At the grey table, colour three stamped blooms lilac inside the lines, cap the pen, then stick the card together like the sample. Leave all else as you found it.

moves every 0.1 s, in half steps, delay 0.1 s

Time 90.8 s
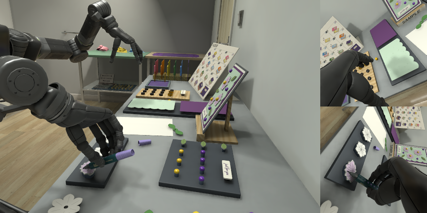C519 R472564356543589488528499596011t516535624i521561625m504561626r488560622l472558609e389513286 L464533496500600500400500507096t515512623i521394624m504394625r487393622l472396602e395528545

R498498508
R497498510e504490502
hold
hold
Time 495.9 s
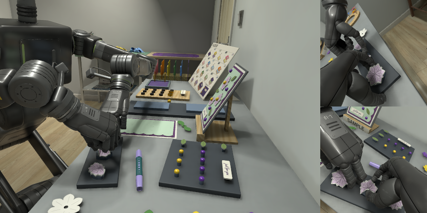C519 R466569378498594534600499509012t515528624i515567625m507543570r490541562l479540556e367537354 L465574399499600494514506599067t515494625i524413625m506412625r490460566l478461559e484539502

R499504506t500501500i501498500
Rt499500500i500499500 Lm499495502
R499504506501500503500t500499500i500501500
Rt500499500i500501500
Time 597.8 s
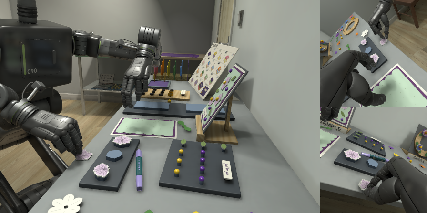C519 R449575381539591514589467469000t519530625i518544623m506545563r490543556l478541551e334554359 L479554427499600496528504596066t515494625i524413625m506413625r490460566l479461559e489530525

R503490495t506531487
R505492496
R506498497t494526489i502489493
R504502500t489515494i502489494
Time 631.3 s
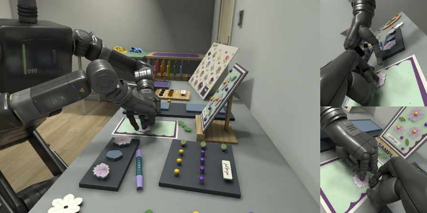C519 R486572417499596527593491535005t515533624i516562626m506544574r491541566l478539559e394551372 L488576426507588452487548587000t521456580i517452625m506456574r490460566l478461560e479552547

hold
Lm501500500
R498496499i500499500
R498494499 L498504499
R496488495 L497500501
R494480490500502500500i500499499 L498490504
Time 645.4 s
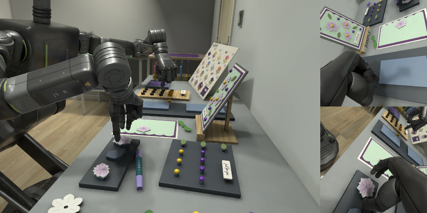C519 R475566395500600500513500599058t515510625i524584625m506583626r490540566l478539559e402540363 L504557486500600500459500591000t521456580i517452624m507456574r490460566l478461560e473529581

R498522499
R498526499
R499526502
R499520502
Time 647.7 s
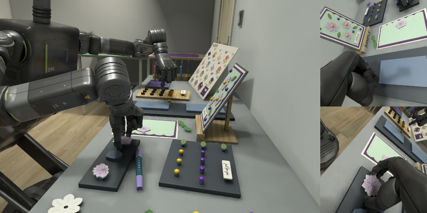C519 R475574395500600500514500599045t515516624i524577625m506576625r490540561l479540555e401542363 L504557486500600500459500591000t521456580i517452624m507456574r490460566l478461560e473529581

Rt501506500i500496500m500498500l500500498
Rt501504500i500497500r500501498
Rt500503500i500498500m500499500r500502500l500501500
Rt500502500r500501502l500500501
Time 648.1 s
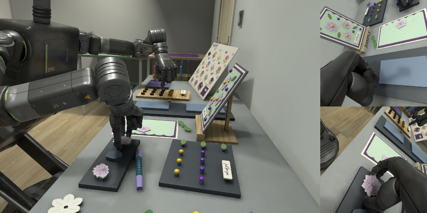C519 R475573395500600500514500599046t515515624i524577625m506576625r490541558l479540553e401542363 L504557486500600500459500591000t521456580i517452624m507456574r490460566l478461560e473529581

Rt500502500i500499500r500500503l500500502
R497500501t500501500m500499500r500499503l500499503
R497498501t500503500r500500503
R497496501t501508499i499497499m500497499
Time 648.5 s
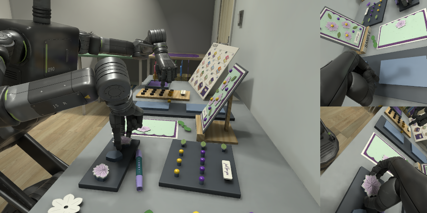C519 R475573395500600500514500599047t515514624i524577625m506576625r490541562l478540556e401542363 L504557486500600500459500591000t521456580i517452624m507456574r490460566l478461560e473529581

R497494501t501514498i499494499m500494499r499501499l501501499
R497492501t501517497i499492499m500493498r499500497l501501498
R497490501
R499490502t501513498r500501497l500500498
Rt500509499i499494499r500501497l500500498
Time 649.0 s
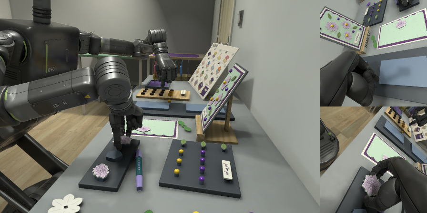C519 R475573395500600500514500599041t515519624i524575625m506576625r490541560l479540554e401542363 L504557486500600500459500591000t521456580i517452624m507456574r490460566l478461560e473529581

Rt500500501i499498500m500498500
Rt500498500i499500500
Rt500498500i500501500m500501500r500500502l500500501
Rt500503500i500498500m500498500r500499503l501500503
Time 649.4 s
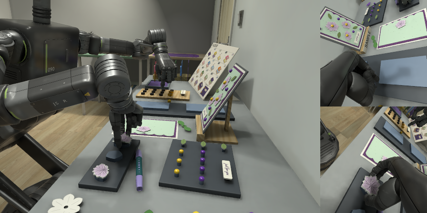C519 R475572395500600500514500599042t515518624i523575625m506575625r490542558l478540553e401542363 L504557486500600500459500591000t521456580i517452624m507456574r490460566l478461560e473529581

R497496501t500510499i500495500m500495499l501500502
R497494501t500516497i499492499m500492498r500500499l500500499
R499494502
R499496502t501516497i499491498m500490498r500501497
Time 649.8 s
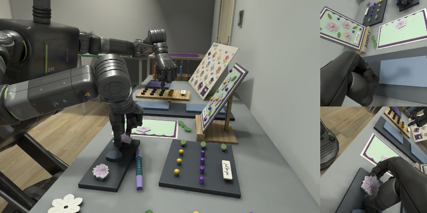C519 R475571395500600500514500599034t515523623i523571625m506573625r490541559l478540553e401542363 L504557486500600500459500591000t521456580i517452624m507456574r490460566l478461560e473529581

Rm500489497r500501498l500501498
R499498502t500509499i500492499m500489497r500501498
Rt500509499m499488497
Rt500509498i499492498r500501499
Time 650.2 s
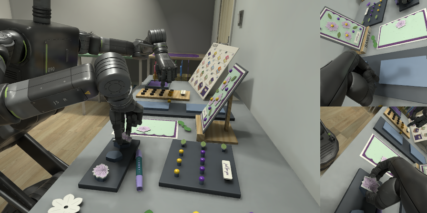C519 R475571395500600500514500599024t515528623i523567625m507567623r490542557l478541552e402542363 L504557486500600500459500591000t521456580i517452624m507456574r490460566l478461560e473529581

Ri499494499
Rt500505499i500497499m500497500
Rt500503500i500498500
R499500502t501509498i500495499m500495499
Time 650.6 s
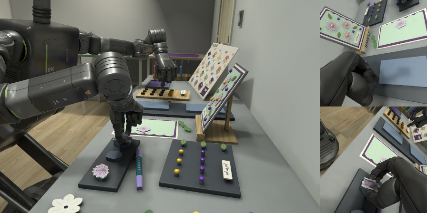C519 R475571395500600500514500599022t515529623i524566624m506565624r490543556l478541551e402542363 L504557486500600500459500591000t521456580i517452624m507456574r490460566l478461560e473529581

Ri499494499
R499498502t501513497i499493499m500493498
Rm500493498
R499496502i499493498m500493498
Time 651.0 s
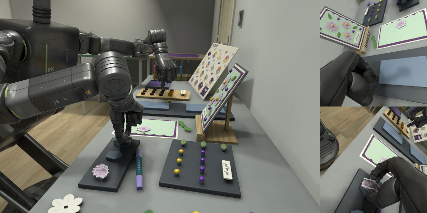C519 R475571395500600500514500599018t515531623i523564625m506564624r490543556l478541551e402542363 L504557486500600500459500591000t521456580i517452624m507456574r490460566l478461560e473529581

R499494502i499493498m500493498
R499492502t500511497i499493498m500493498
R497490501
R497490501
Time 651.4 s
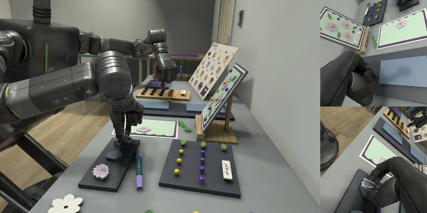C519 R475570395500600500514500599015t515532623i523562624m506561624r490543556l478541551e402541363 L504557486500600500459500591000t521456580i517452624m507456574r490460566l478461560e473529581

R497492501
Rt500509498i500496499m500495499
Rt500508499m500496499
Rt500506499i500497500
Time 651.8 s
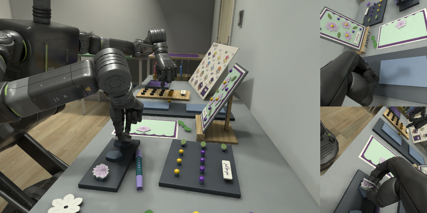C519 R475569395500600500514500599014t514532623i523561624m506561624r490543556l478541551e402541363 L504557486500600500459500591000t521456580i517452624m507456574r490460566l478461560e473529581

Rt500505499i500498500m500498499
Rt500503499i500499500
R499496502t500501500i500501500m500499500r500499501l501500501
R499494502t500501500m500499500r500499503l501499502
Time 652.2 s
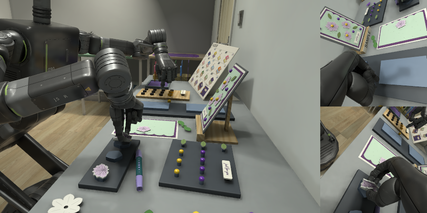C519 R475569395500600500514500599018t514529624i524562625m507562625r490543556l478541551e402541363 L504557486500600500459500591000t521456580i517452624m507456574r490460566l478461560e473529581

R499488502t501502500m500499500r500499504l501499503
R497484501t501502499r500499504l501499503e502488496
R497480501i500499500m500499499r500499503l500499503
R497476501r500499503l500499503
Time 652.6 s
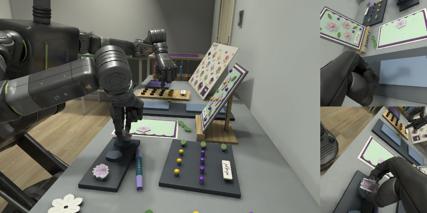C519 R475567395500600500514500599024t515525625i524564625m507564625r490541561l479540555e402539363 L504557486500600500459500591000t521456580i517452624m507456574r490460566l478461560e473529581

R499476502t500507499i500498500m499497499
R499478502t501512498i499496499m499495499r499500500l501500500
R499484502t501517496i499493498m499493498r500500497l501501498
R499490502t501516496i499493498m500493497
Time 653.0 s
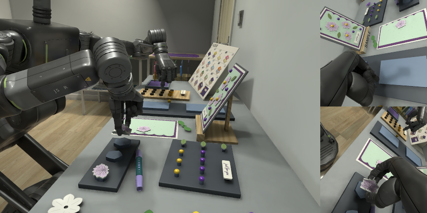C519 R475563395500600500514500599022t515527625i524564626m506564625r490541562l479539557e403538363 L504557486500600500459500591000t521456580i517452624m507456574r490460566l478461560e473529581

Rt500511497l500500498
Rt500506499i499495499m500496499r500501497l500500498
R497498501t499503499i500497499m500498499l500500498
Rt499502500m500498500l500501498
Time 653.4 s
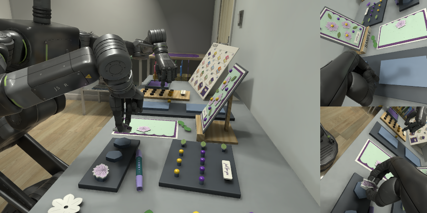C519 R475562395500600500514500599017t515530624i524562625m506562625r490541558l479540553e403538363 L504557486500600500459500591000t521456580i517452624m507456574r490460566l478461560e473529581

Rt500502500i500499500m500499500r500501500l500501500
R500498504t500502500m500499500r500500502l500500502
R503498508t500503499i499500500r500499503
R510496516t500503499i500499500r500499504l501499503
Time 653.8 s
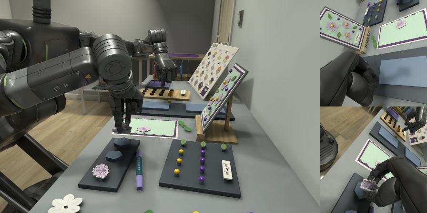C519 R475562396500600500514500599022t514526625i524564626m506564626r490541560l478540554e404538363 L504557486500600500459500591000t521456580i517452624m507456574r490460566l478461560e473529581

R518496527m500498499
R524496540r500500503l501499502
R532498548t501504499m500498499l500500502
R535498554
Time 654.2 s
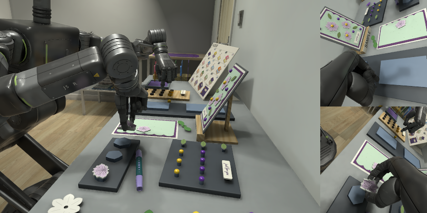C519 R479562402500600500514500599024t514525625i524564626m506564625r490541563l479539557e409538366 L504557486500600500459500591000t521456580i517452624m507456574r490460566l478461560e473529581

R538498558t501505499l500500501
R538500558t501507499i499497499m500497499
R538502558500498500500t501511498i499496499m500496499r500500498l500500498
R538504558t501512498r500500497
